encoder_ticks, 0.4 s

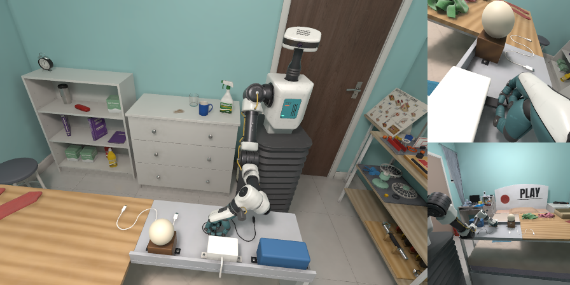R joints 32 5 69 -36 -91 106, 547 -389 29, 30 -8 -95, -27 -96 0, 0, tips 15 39 105, 19 55 108, 6 45 63, -10 42 56, -22 42 51. Torso joints 338. Base. Camera 1109 -478 842, -84 8 -54, 6 100 6
2412,2102,2832,1640,1008,3259,0,15,39,105,19,55,108,6,45,63,-10,42,56,-22,42,51,338,0,0,2048

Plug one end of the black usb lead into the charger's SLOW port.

2448,2098,2781,1635,1006,3287,0,18,39,105,19,53,108,6,43,69,-10,41,61,-21,40,56,338,0,0,2048
